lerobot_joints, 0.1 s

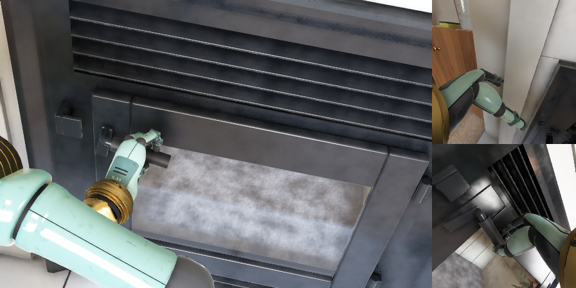R joints 142 107 -23 134 -66 72 -64, 334 -295 483, 74 -20 -64, 63 -13 77, 19, tips 13 24 105, 18 55 106, 3 55 106. L joints 156 6 82 137 92 84 14, 303 -5 698, 59 -48 -65, -65 -76 -3, 81, tips 13 10 103, 18 -89 104, 3 -89 105. Torso joints 271. Camera -289 -444 1195, 69 5 -72, 18 -98 10
{"right_j1.pos": 141.9, "right_j2.pos": 107.5, "right_j3.pos": -23.5, "right_j4.pos": 134.1, "right_j5.pos": -65.8, "right_j6.pos": 72.1, "right_j7.pos": -64.4, "right_grip.pos": 23, "right_thumb_x.pos": 12.6, "right_thumb_y.pos": 23.5, "right_thumb_z.pos": 104.8, "right_index_x.pos": 17.8, "right_index_y.pos": 54.8, "right_index_z.pos": 105.9, "right_middle_x.pos": 3.5, "right_middle_y.pos": 54.6, "right_middle_z.pos": 105.6, "left_j1.pos": 155.9, "left_j2.pos": 5.8, "left_j3.pos": 82.2, "left_j4.pos": 136.7, "left_j5.pos": 92.1, "left_j6.pos": 83.6, "left_j7.pos": 13.9, "left_grip.pos": 100, "left_thumb_x.pos": 12.7, "left_thumb_y.pos": 10.2, "left_thumb_z.pos": 103.3, "left_index_x.pos": 17.8, "left_index_y.pos": -89.0, "left_index_z.pos": 104.3, "left_middle_x.pos": 3.4, "left_middle_y.pos": -89.5, "left_middle_z.pos": 105.3, "t1.pos": 271.1}

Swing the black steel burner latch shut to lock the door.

{"right_j1.pos": 143.0, "right_j2.pos": 108.6, "right_j3.pos": -24.0, "right_j4.pos": 133.6, "right_j5.pos": -65.9, "right_j6.pos": 71.1, "right_j7.pos": -65.0, "right_grip.pos": 5, "right_thumb_x.pos": 13.1, "right_thumb_y.pos": 29.6, "right_thumb_z.pos": 103.3, "right_index_x.pos": 17.7, "right_index_y.pos": 50.5, "right_index_z.pos": 104.3, "right_middle_x.pos": 3.5, "right_middle_y.pos": 51.7, "right_middle_z.pos": 105.5, "left_j1.pos": 155.9, "left_j2.pos": 5.8, "left_j3.pos": 82.2, "left_j4.pos": 136.7, "left_j5.pos": 92.1, "left_j6.pos": 83.6, "left_j7.pos": 13.9, "left_grip.pos": 100, "left_thumb_x.pos": 12.7, "left_thumb_y.pos": 10.2, "left_thumb_z.pos": 103.3, "left_index_x.pos": 17.8, "left_index_y.pos": -89.0, "left_index_z.pos": 104.3, "left_middle_x.pos": 3.4, "left_middle_y.pos": -89.5, "left_middle_z.pos": 105.3, "t1.pos": 271.1}
